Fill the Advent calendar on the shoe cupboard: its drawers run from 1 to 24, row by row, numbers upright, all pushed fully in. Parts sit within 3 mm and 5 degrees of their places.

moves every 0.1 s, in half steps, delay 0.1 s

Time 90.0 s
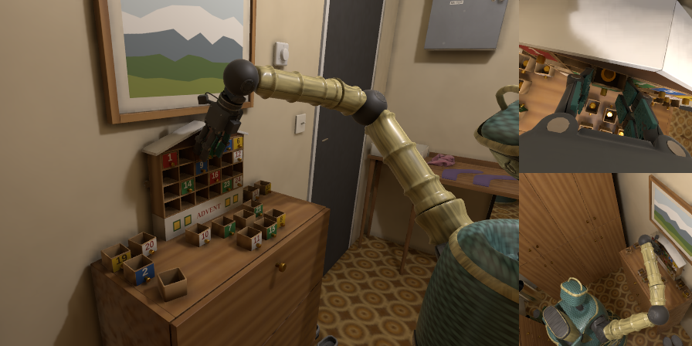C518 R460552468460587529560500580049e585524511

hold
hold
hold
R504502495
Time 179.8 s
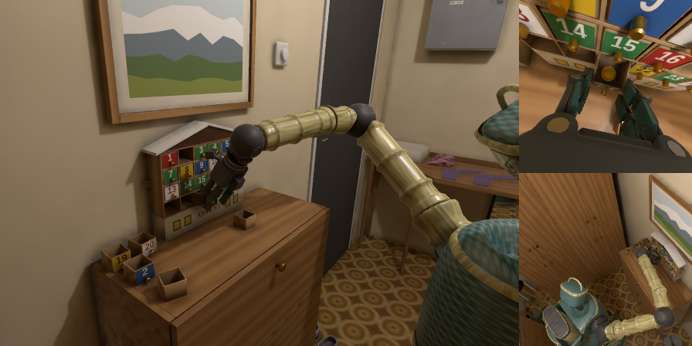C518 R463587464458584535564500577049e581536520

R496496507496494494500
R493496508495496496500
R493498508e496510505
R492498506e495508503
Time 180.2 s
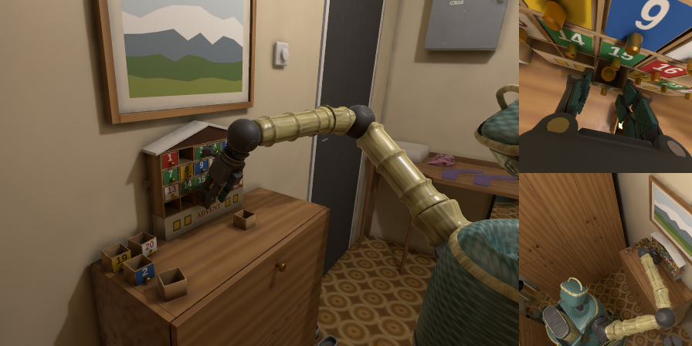C518 R462587466460587530560500580049e581538521

R492500506e496504501
R492498504e496502499
R497498503
hold
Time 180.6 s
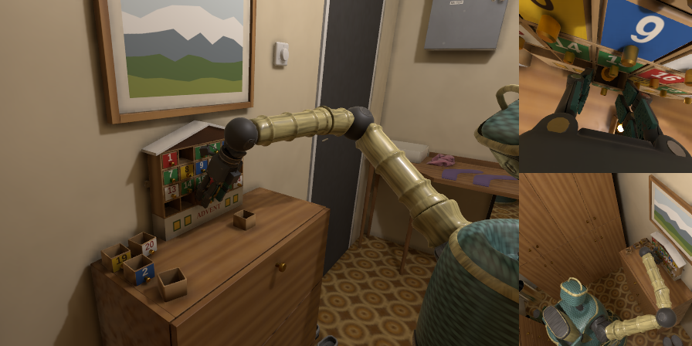C518 R460587468460587529560501580049e580539521

hold
hold
R500500500500500500512
hold
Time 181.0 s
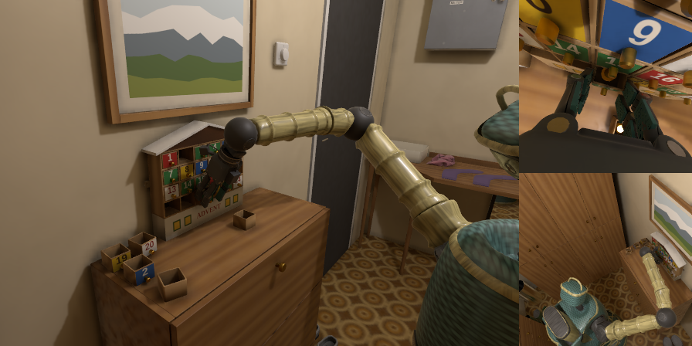C518 R460586468460587529560501580049e580539522

hold
hold
R507502492
R523506480502498501500
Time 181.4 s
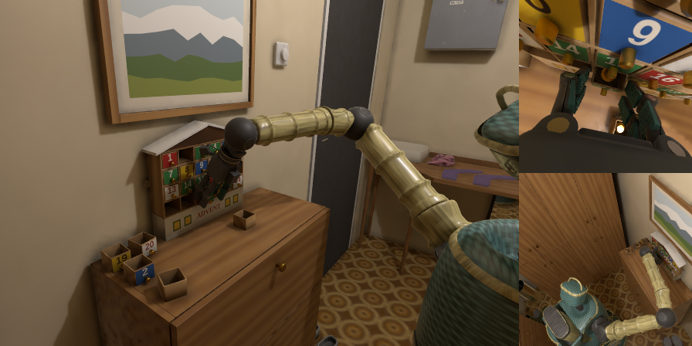C518 R460587468460587529560501580061e580539522

R529506476
R523504482
R511504491
hold
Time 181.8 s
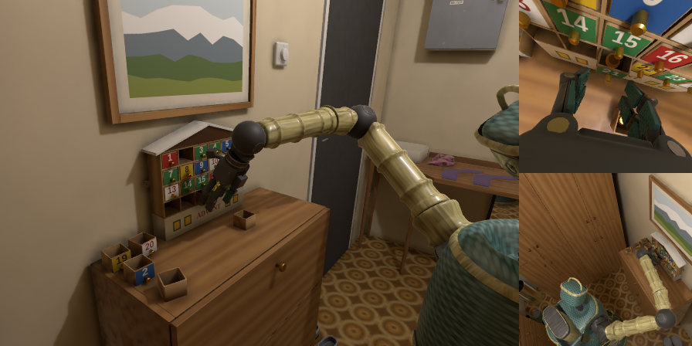C518 R465588464459586530559500581061e582538522

hold
R500498500498500499468
hold
R500500500500500500500
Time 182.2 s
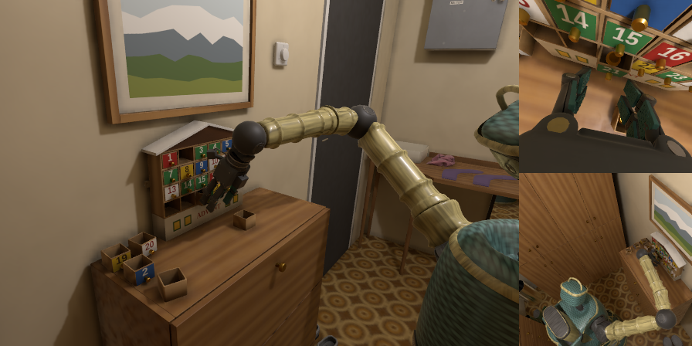C518 R466588464459587529559501581049e583538522

hold
R498500499
R489500507e493508502
R479500514e489510503
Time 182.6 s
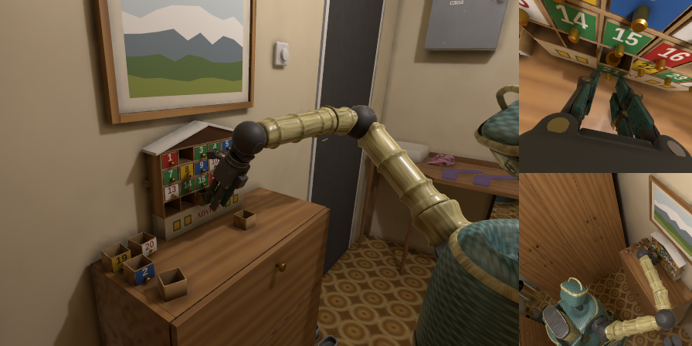C518 R465588464459587529559501581029e582538522

R473500518e487508500
R475498519e490506499
R484498511
R492500506
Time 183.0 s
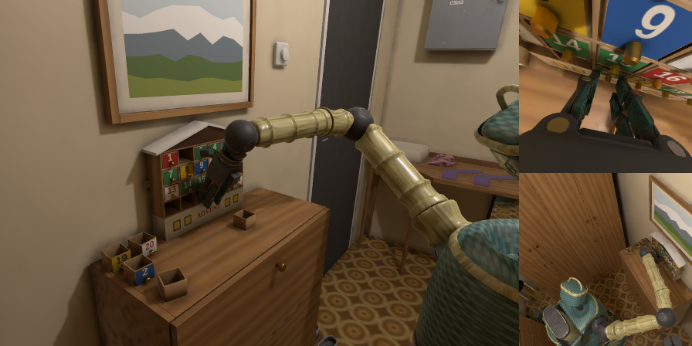C518 R460588468460587529559500581029e580540522

hold
hold
R508500494
R519500487500498500500
R530500485500488500500
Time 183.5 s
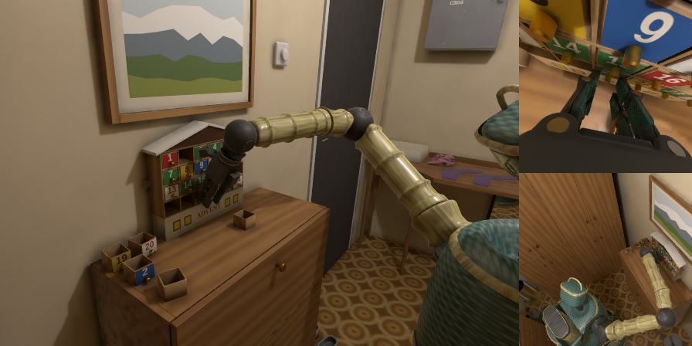C518 R460588468460587529559501580029e580539522

R538500487502478501535e535514528
R537502497500470500500e540526539
R530504504498464499500e543532542
R527502509500462500500e544532540
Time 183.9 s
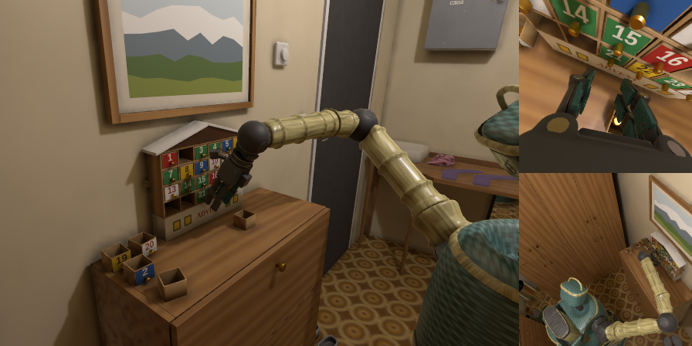C518 R467588466455586524547500588058e586542527

R524502510500462500500e541534537
R522502509498462499500e539536536
R522504511498464499500e535538533
R521504513500464500500e534538530
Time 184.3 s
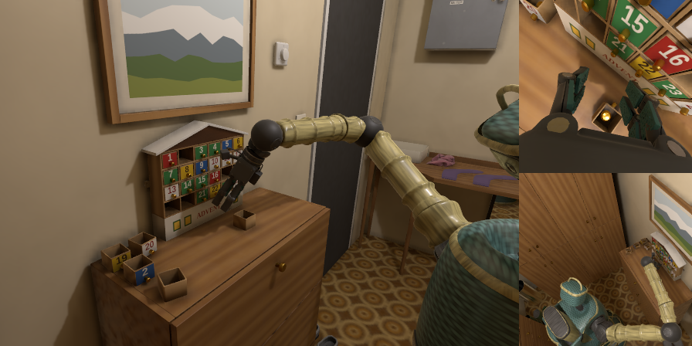C518 R473589468450586510520500598064e595549535

R519502513500462500500e533538528
R521502513501462498500e531536527
R521502513501462498500
R519502513498462499500
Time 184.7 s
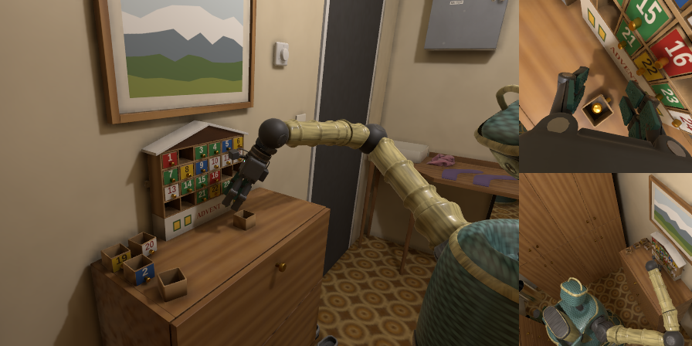C518 R477589471450586496492500600064e603557542

R519504513498464499500
R521504513500464500500
R521502513500462500500
R521502513500462500500e516536516
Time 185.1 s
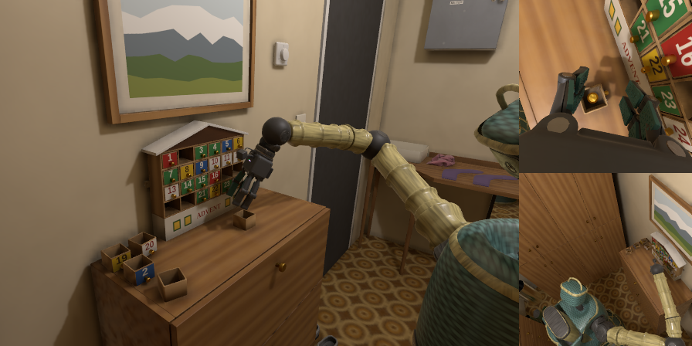C518 R482590474453587483465500594064e609564546

R519502513500464500500
R519504513501464498500
R522502511501464498500
R520502511498466499500
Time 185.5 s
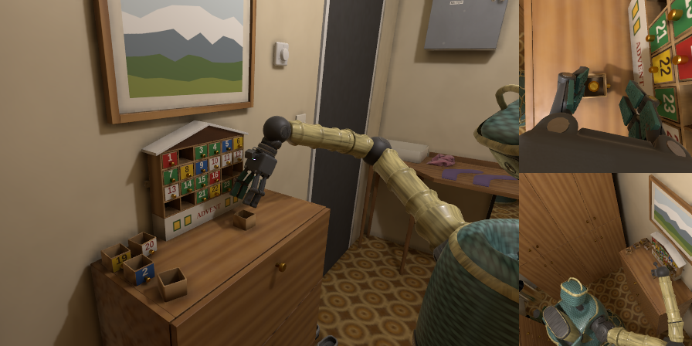C518 R486591477460587470440500580064e612570549

R518502510498470499500
R514502509500474500500
R511500506500480500500
R507500504500486500500
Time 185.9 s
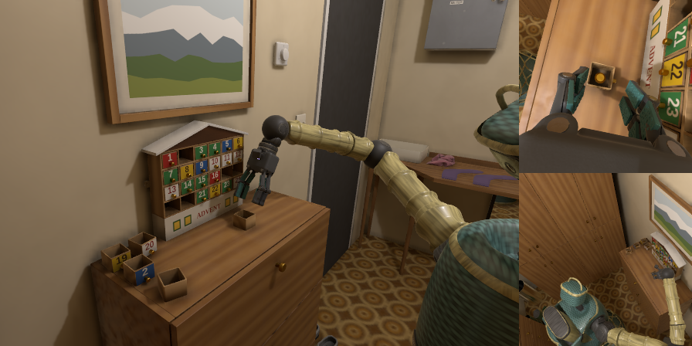C518 R490591479467586462424500564064e614573550

R504500501501492498500
R502500501501496498500
hold
hold
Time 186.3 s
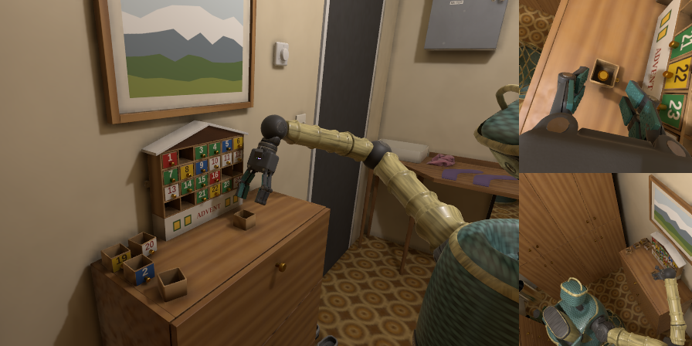C518 R491591480471587459419500559064e613574550

hold
R501516492e499512504
R501534485
R495548484
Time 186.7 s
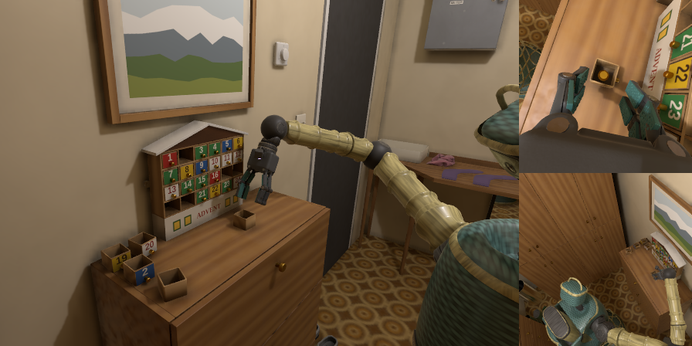C518 R491592480471587459419500559064e613575551

R492546480
R491534482
R494520487
R497508495
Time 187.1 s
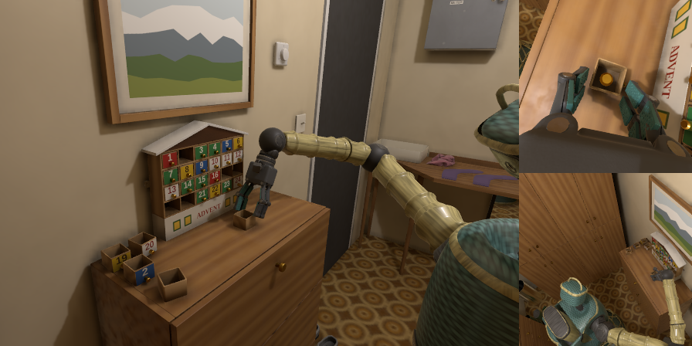C518 R490602476471587459419500559064e612577551

hold
hold
R501500498500500500475
hold
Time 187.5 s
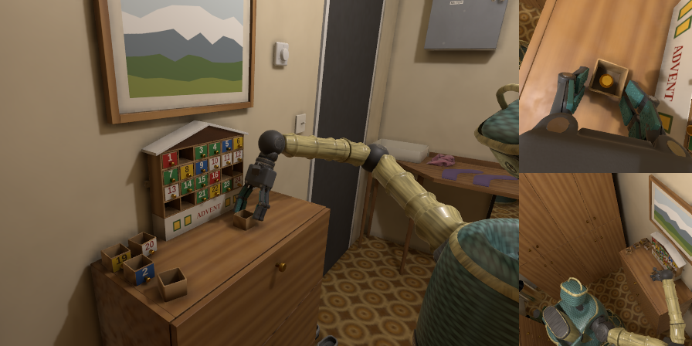C518 R490603476471587459419500559064e612577551

hold
hold
hold
hold
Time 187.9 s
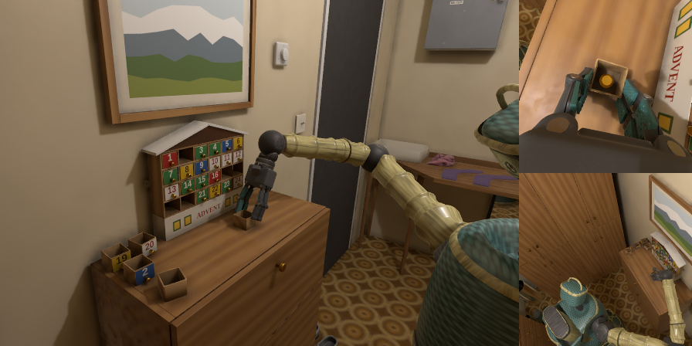C518 R490603475471587459419500559051e612577551

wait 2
R498488499500502500500
R499480497500506500500
R499480496502516501500
R500486494502526501500e507492498
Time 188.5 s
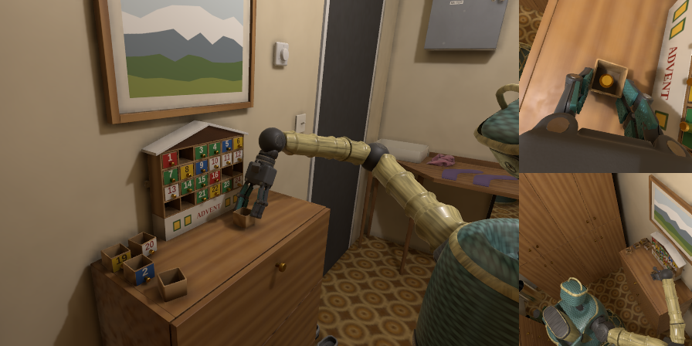C518 R489601475470587460421500562051e612576551

R498488493500532500500
R498492493499536502500
R498494493499538502500
R499494491500538500500
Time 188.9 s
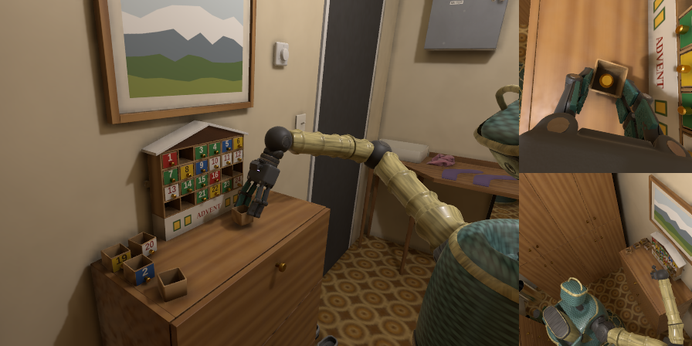C518 R489599474460586469439500579051e613574550

R497498491500536500500
R496498492502536501500e496482494
R498498493502538501500
R498500493500538500500
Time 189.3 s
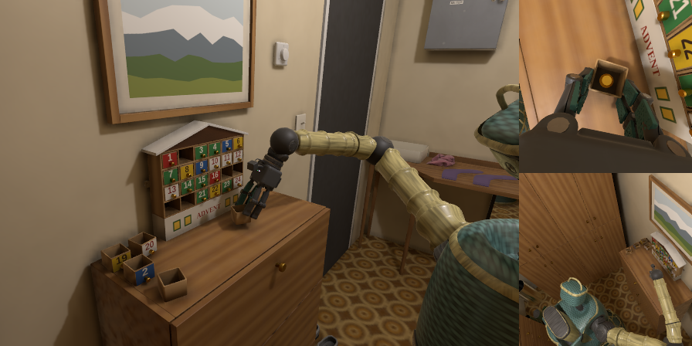C518 R488598473453586482463500593051e614569549

R499500491500538500500
R499498491500536500500e485476487
R498498493502536501500e483478488
R498498493502538501500
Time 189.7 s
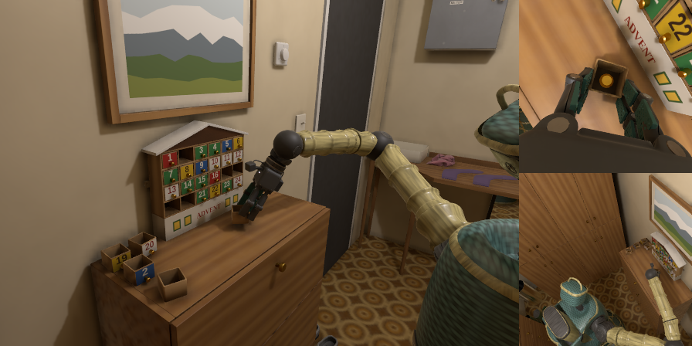C518 R488598471450586495490500600051e612564547

R500498494500538500500
R499500491500538500500
R498500493500536500500
R499500491500536500500e472470478
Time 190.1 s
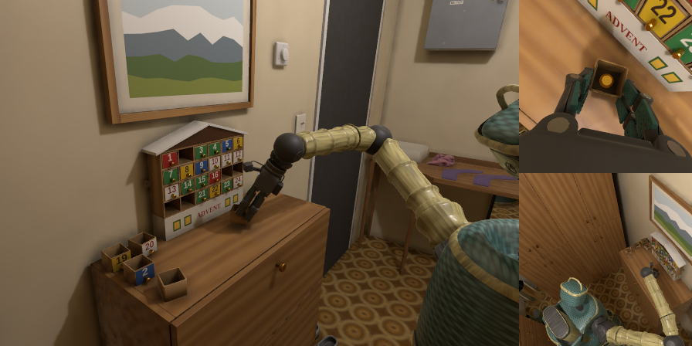C518 R488598470450586509519500598051e608557543

R501500492501538498500e468472477
R498498493503538499500e466470476
R498498493502538501500
R501498492500538500500
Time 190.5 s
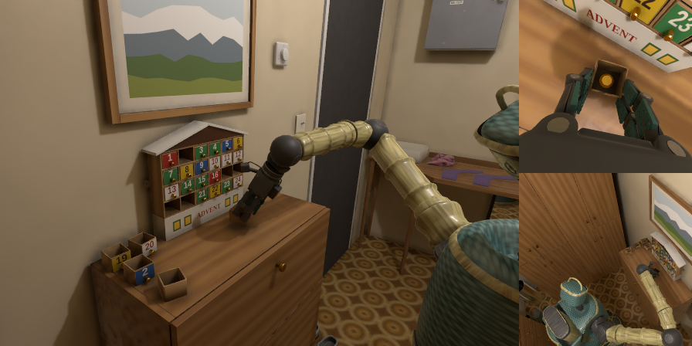C518 R488598469455587523546500589051e601551538

R501500492500536500500
R498500493500536500500
R499500491502538501500e464474469
R501498492502538501500
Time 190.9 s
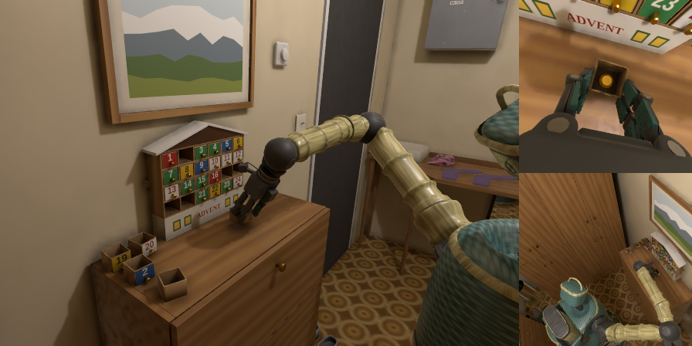C518 R487598467463587534569501573051e595544532

R500500494500536500500
R501498492500536500500
R499500491500538500500e464478469
R499500491501538498500e463482471
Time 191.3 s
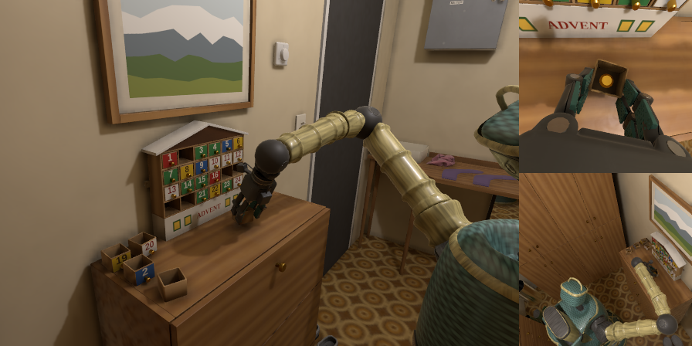C518 R488598466474586543586501551051e589539526

R499502491501536498500e466482470
R501500492500536500500e470484469
R501500492500536500500
R500502494502536501500e479470461
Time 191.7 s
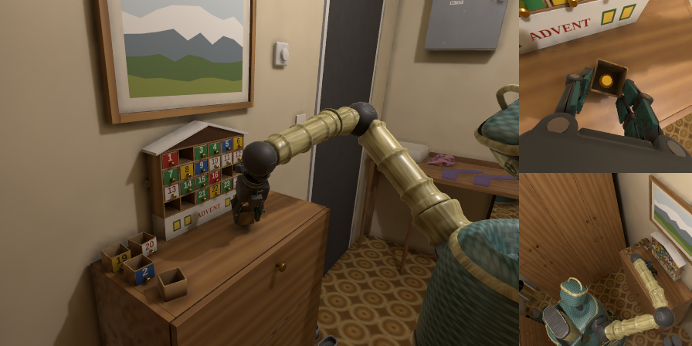C518 R488598464487587548597500525051e582535519

R498504493502532501500e485458455
R501502492500528500500
R500504494500524500500
R501508498500522500500e490480472
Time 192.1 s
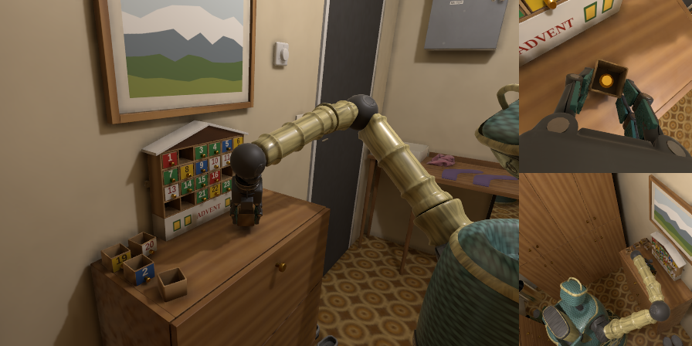C518 R488599462499587550600500502051e578528511

R499510496500518500500e496472467
R500508494500514500500e496478473
R501512496e496490488
R500516500
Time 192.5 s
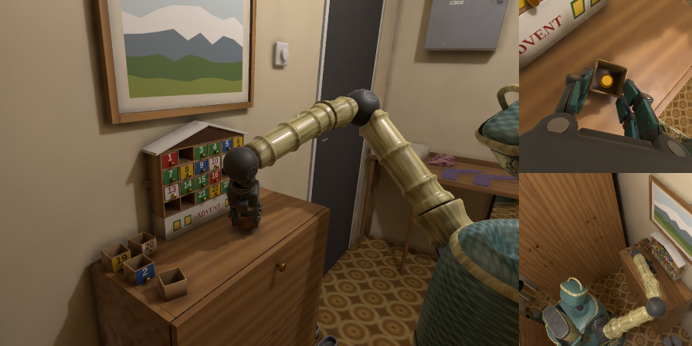C518 R487602462505586550599500489051e576524505

hold
hold
hold
hold
R500502500
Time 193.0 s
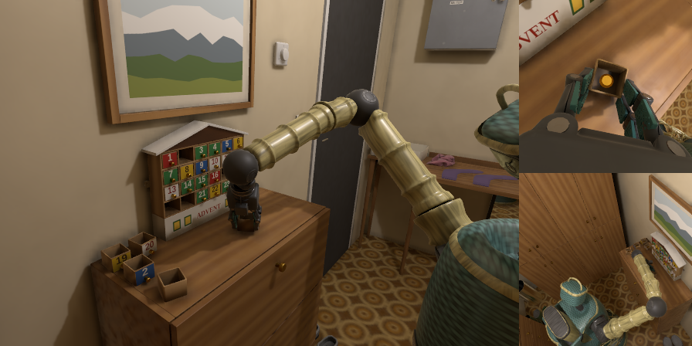C518 R487603462505587550599500489051e576524505

hold
R500500500
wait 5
R501500498500500500513
hold
hold
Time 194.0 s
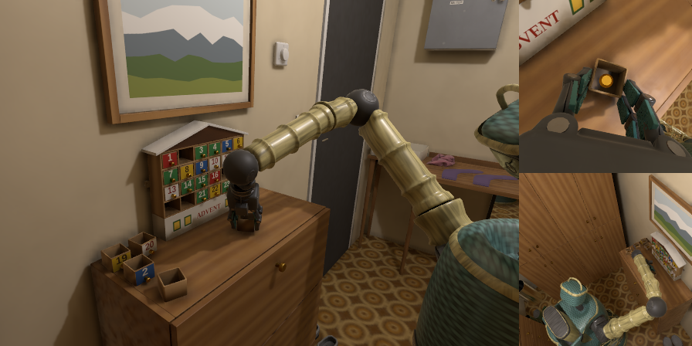C518 R488603462505587550599500489063e576524505

hold
R498498499
R500488500
R500474500
R503456499500496500500
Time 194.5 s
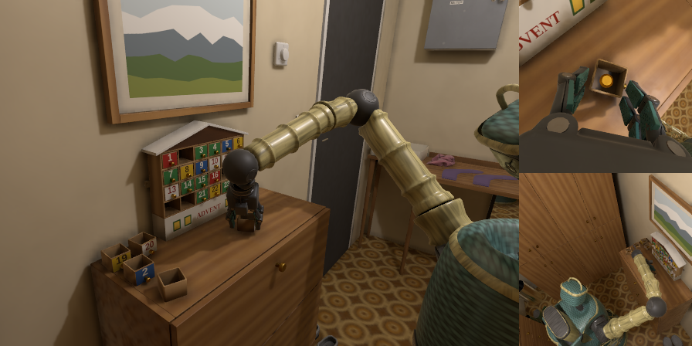C518 R487602462505587550599500489064e576523505

R504446499500490500500e525486502
R509456503500480500500e530496516
R513478506500468500500e534504526
R515494507500462500500e536508531
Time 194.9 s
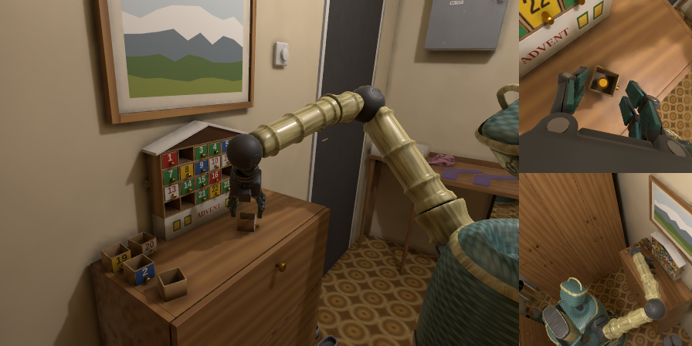C518 R488593462501587550600500498064e581521506

R515498505500462500500e537512535
R515498505500462500500e537516535
R515500505500462500500e538518538
R515502505500462500500e538520538
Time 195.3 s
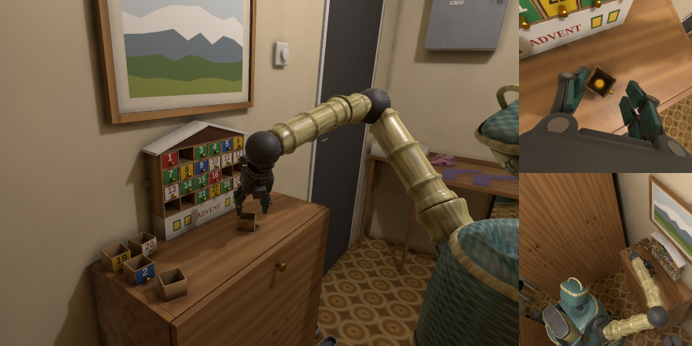C518 R492592463487587548597500526064e589523513

R515502505500462500500e538522538
R516500503500462500500e540526539
R517500506500462500500e540528539
R517502506500462500500e542530539
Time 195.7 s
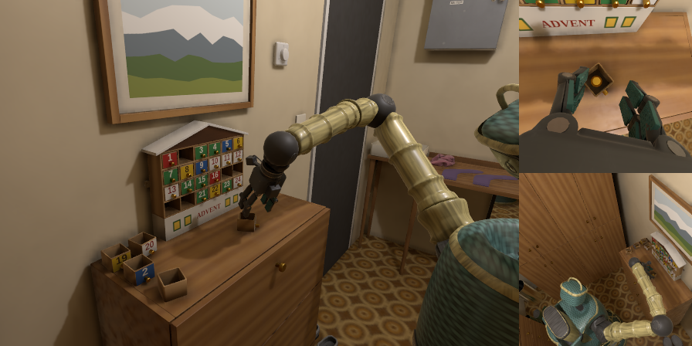C518 R495592465474586543585500552064e597528521

R515502505498462499500e540532539
R516500503498462499500e541534537
R516502503500462500500e541536537
R515500505500464500500e539540536
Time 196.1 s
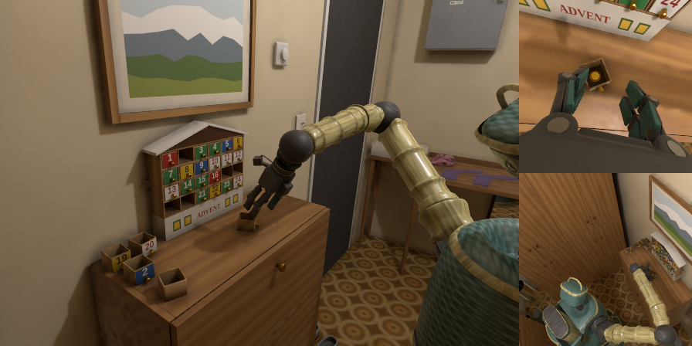C518 R498593466463587533567500575064e606535530

R515500505500462500500
R515502505500462500500
R516502503500462500500
R516502503498464499500
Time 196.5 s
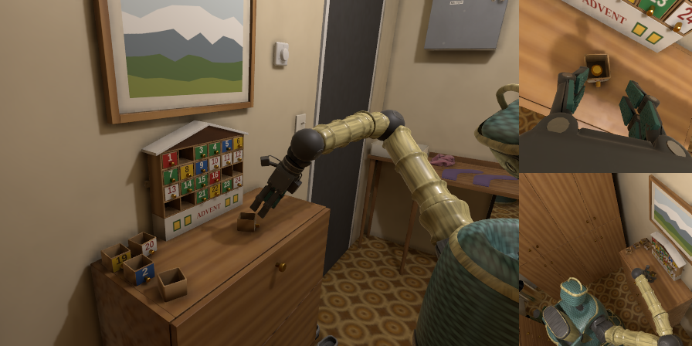C518 R502593467454586522543500590064e615543537

R514500503498468499500
R512500502500474500500e523534520
R508502501500478500500
R506502502500484500500
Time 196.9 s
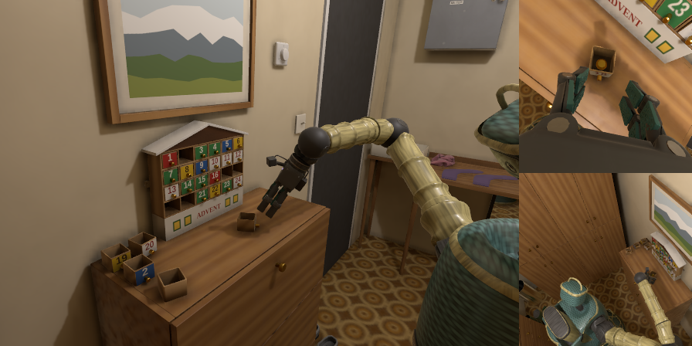C518 R505593468451586510520500598064e622551542

R506500502500490500500
hold
hold
hold
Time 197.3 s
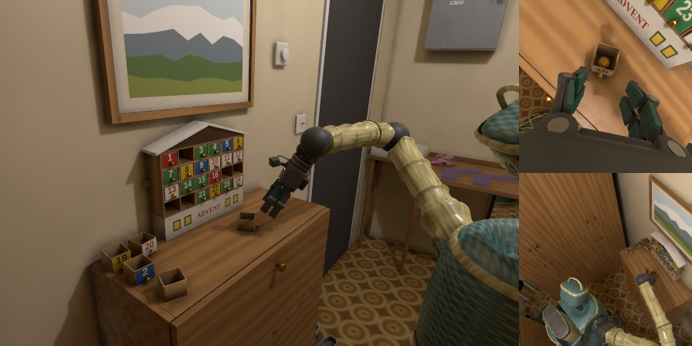C518 R506593468450586506512500599064e624554544

R492506491501496498497
R485516482501492498500
R477536486
R475550494500496500500
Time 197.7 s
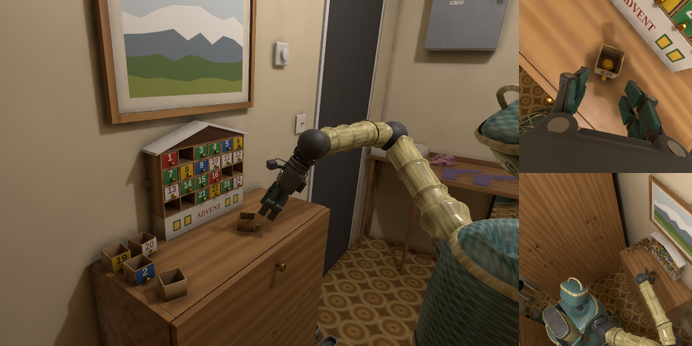C518 R504596466450587504508500600061e622553544

R473546499
R472532501e476512503
R477516501
R485508501
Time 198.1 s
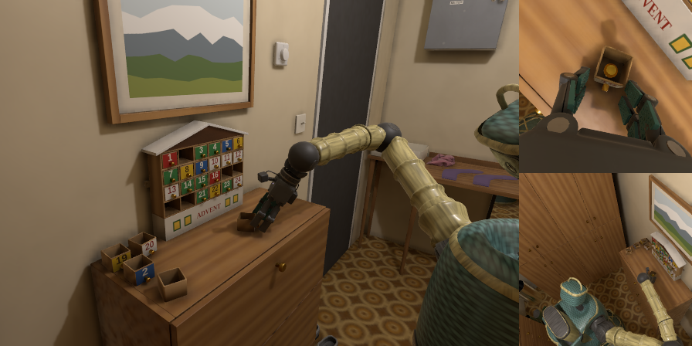C518 R498604466451587504507500600061e616555544

R492502499
hold
hold
R500498500500500500476
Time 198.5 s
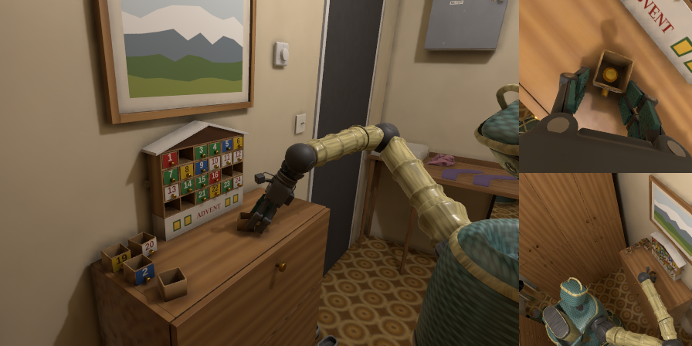C518 R496605466450587504507500600061e615555543

hold
hold
hold
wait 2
R500486500500502500500
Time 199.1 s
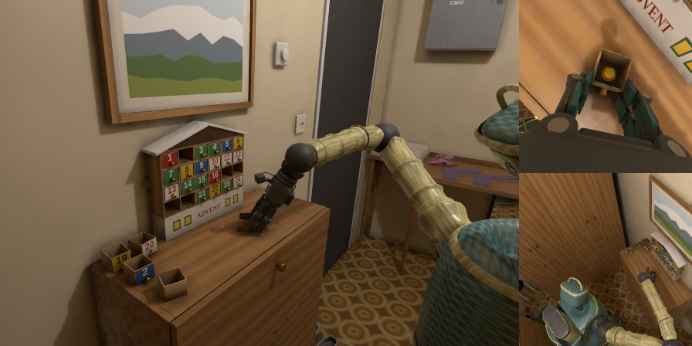C518 R496605466450587504507500600049e615555543

R499470502499504502500
R501450511501510503500
R501438522503520505500
R502438532502530507500e514478490
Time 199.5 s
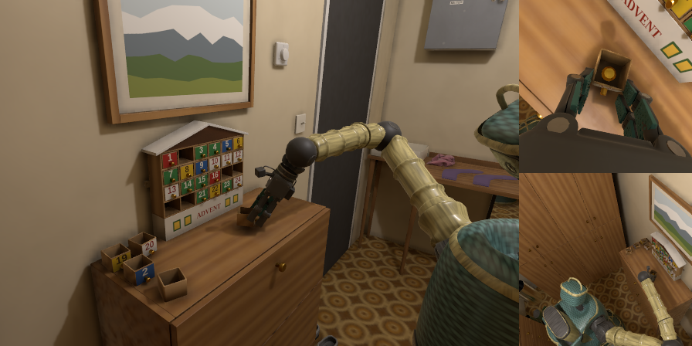C518 R496599467450586506511500599049e616553543

R501446540504534508500e511480491
R500456544506536508500e509478491
R501462542505538510500e508476490
R501466542505538510500e506478489
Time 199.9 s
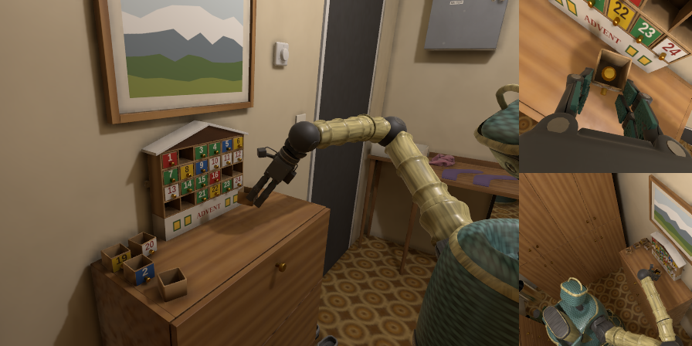C518 R497587476448583519534499594049e619548541

R500468544504536508500e502478488
R498470544504534508500e500480487
R496474539504532508500e496482488
R491478535504526506500
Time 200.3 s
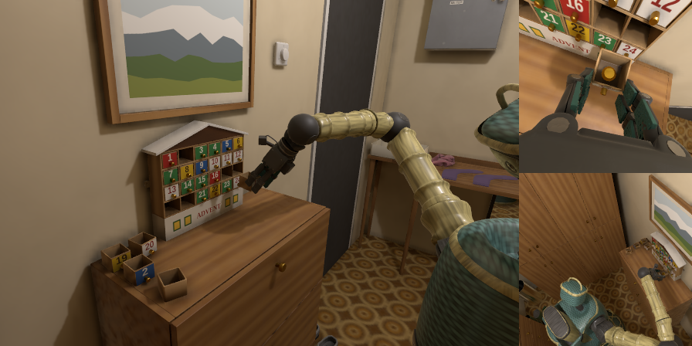C518 R497580485450579535558500582049e620544538

R487482534503520505500
R485490525503512503500
R487496515502506501500
R490500505
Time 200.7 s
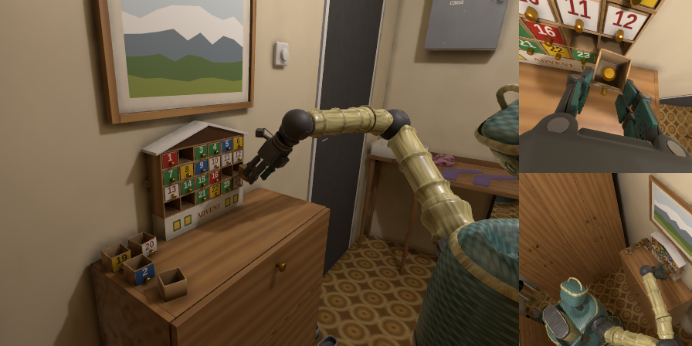C518 R494577492453577544569501572049e618541537

hold
hold
hold
R500498500
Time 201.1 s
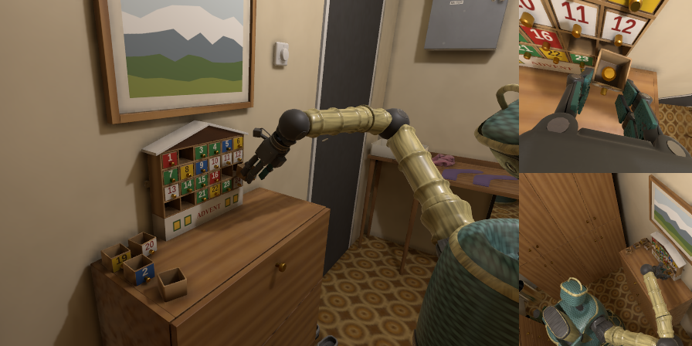C518 R493577493454577544570501571049e618541536

R497498503
R492500504
R490502505499500502500
R490502505
